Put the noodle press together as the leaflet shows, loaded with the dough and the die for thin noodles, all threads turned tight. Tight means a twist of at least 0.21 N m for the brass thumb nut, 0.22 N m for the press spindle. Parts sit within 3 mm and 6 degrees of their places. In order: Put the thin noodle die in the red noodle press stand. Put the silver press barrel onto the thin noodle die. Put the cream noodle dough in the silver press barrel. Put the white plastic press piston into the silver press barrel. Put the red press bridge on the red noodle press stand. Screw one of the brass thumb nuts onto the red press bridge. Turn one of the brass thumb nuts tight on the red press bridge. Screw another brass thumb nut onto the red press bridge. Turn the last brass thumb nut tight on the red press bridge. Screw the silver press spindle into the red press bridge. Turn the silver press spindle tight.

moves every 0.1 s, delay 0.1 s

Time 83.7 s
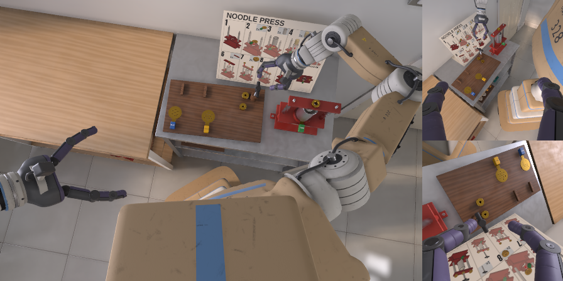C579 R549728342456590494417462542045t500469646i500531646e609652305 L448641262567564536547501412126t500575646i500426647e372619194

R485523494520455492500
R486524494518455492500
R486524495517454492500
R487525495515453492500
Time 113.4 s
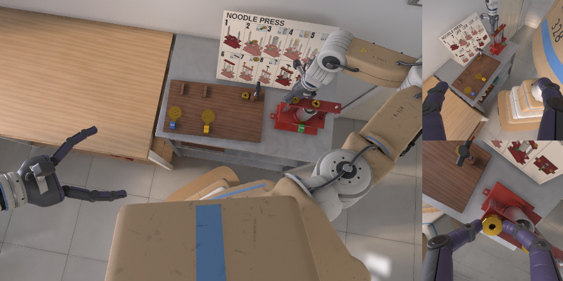C579 R576728328500600500596500527023t500479645i500519646e617636302 L448641262567564536547501411126t500575646i500426647e372619194

R499498499500560500500i500463479e499498503
R500498499500563500500
R500498499500564500500
R500498499500562500500
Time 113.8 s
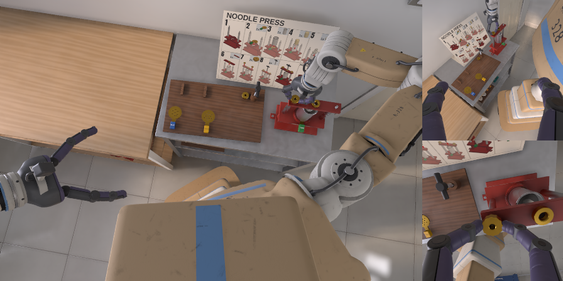C579 R576728328500600500582500443022t500480645i500519646e617636302 L448641262567564536547501412126t500575646i500426647e372619194

R500498499500562500500
R500498499500563500500
R500498499500562500500
R500498499500562500500
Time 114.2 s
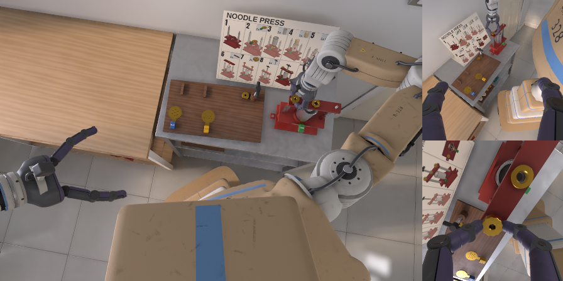C579 R576728328500600500508500400022t500480645i500519646e617636302 L448641262567564536547501411126t500575646i500426647e372619194

R501498499500562500500
R501498498500563500500
R501498498500562500500
R501498498500562500500e498498503
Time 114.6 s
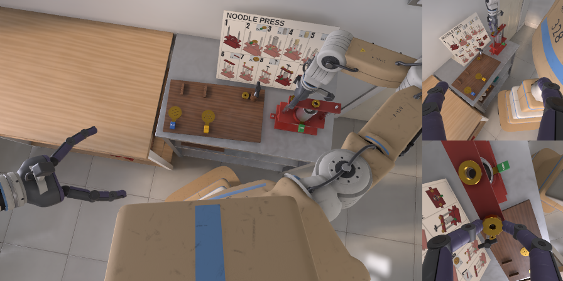C579 R576728328500600500427500431022t500480645i500519646e617636302 L448641262567564536547501411126t500575646i500426647e372619194

R501498498500562500500
R500498498500563500500
R500498498500562500500
R500498498500563500500
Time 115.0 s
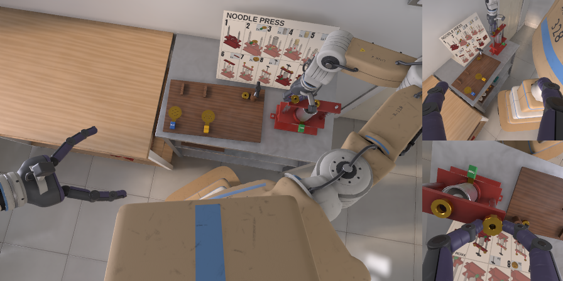C579 R576728328500600500401500512022t500480645i500519646e616636302 L448641262567564536547501411126t500575646i500426647e372619194

R500498498500562500500
R500498498500564501500
R500498498500563501500
R500498498500562500500
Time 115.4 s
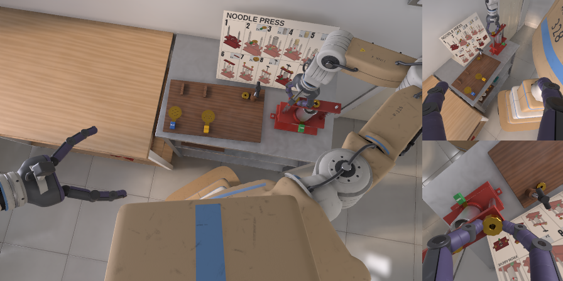C579 R576728328500600500447500585022t500480645i500519646e617636302 L448641262567564536547501411126t500575646i500426647e372619194

R500498498500562500500
R500498498500559500500
R500498498500538500500
R499498498500515500500
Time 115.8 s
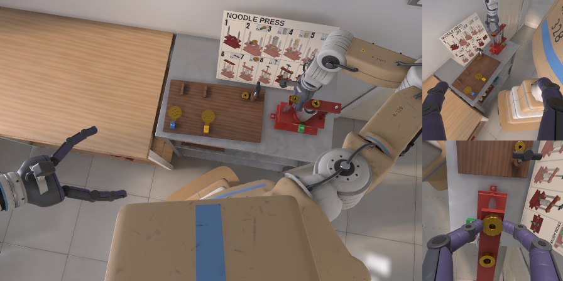C579 R576728328500600500520500598022t500480645i500519646e617637302 L448641262567564536547501411126t500575646i500426647e372619194

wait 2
Rt500520492i500470486
Rt500507498i500489497
Rt500499500i500501500
Rt500497500i500503500
Rt500495500i500504500
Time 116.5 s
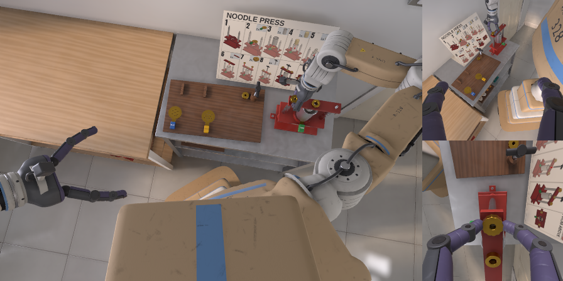C579 R576728328500600500522500598026t500479645i500521647e617637302 L448641262567564536547501411126t500575646i500426647e372619194

hold
Rt500499500
Rt500499500i500502500
Ri500502500
Rt500498501i500502500
hold
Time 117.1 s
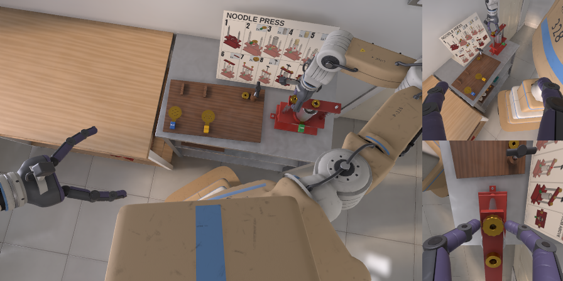C579 R576728328500600500522500598036t500473646i500526647e617637302 L448641262567564536547501411126t500575646i500426647e372619194

hold
R500498499500496500500
R500498499500476500500
R500498499500454500500
R500499498500443500500e499496503
